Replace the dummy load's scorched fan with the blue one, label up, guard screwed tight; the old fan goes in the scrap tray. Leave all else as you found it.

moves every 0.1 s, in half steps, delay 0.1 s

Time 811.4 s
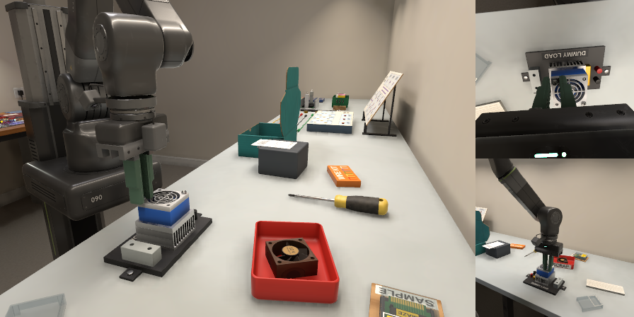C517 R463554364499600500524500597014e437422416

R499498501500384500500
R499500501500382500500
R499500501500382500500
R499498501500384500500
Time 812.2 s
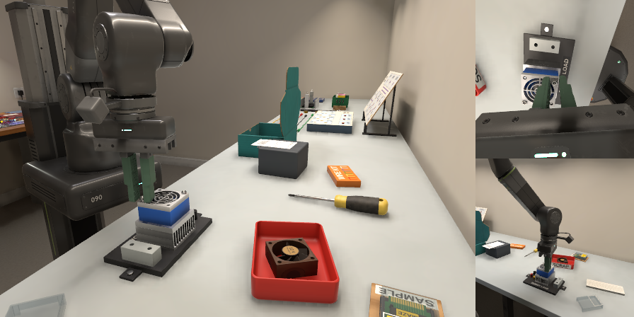C517 R463554364499600500400499504014e437422416

R500498500500426500500
R500498500500466500500
hold
hold
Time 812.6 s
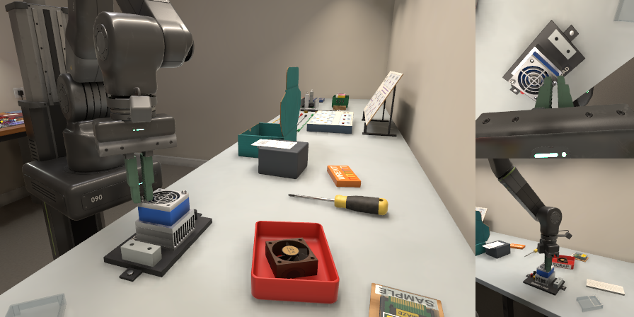C517 R463553364500600500414499449008e437422416

hold
hold
R499500501500548500500
R499500501500598500500
R499500501500616500500
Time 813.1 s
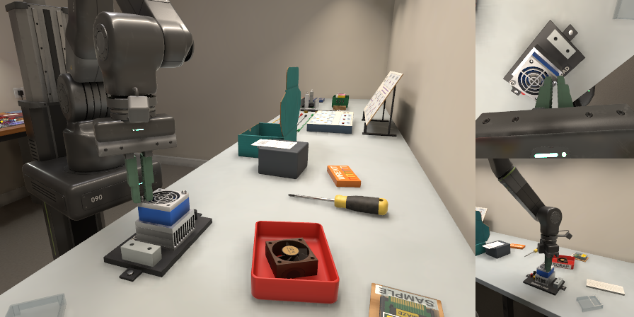C517 R463553364500600500408499462008e437422416

R499500501500618500500
R499498501500618500500
R499498501500618500500
R499498501500618500500
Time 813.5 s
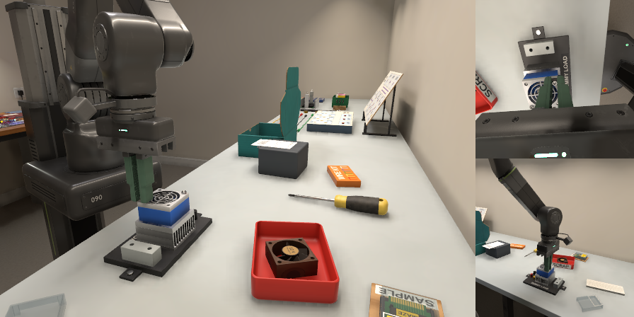C517 R463554364499600500412499548008e437422416

R499498501500618500500
R499498501500618500500
R499498501499618501500
R499498501499618501500
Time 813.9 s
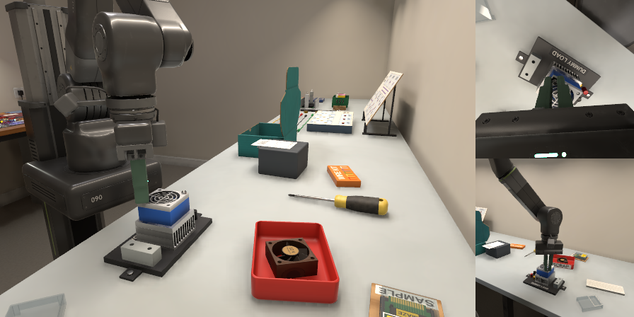C517 R463554364500600500483499598008e437422416

R499498501500618500500
R499498501500618500500
R499498501500616500500
R499498501500616500500
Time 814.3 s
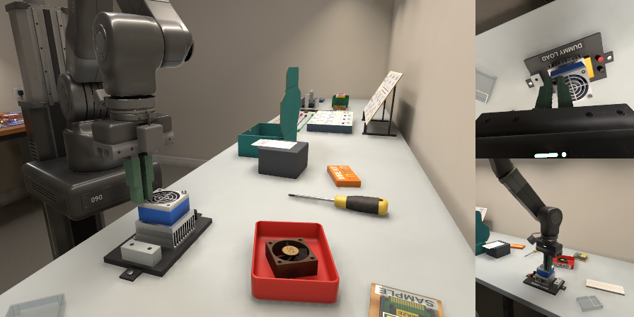C517 R463554364500600501558500582008e437422416

R499498501500618500500
R499498501500618500500
R499498501500618500500
R499498501500618500500
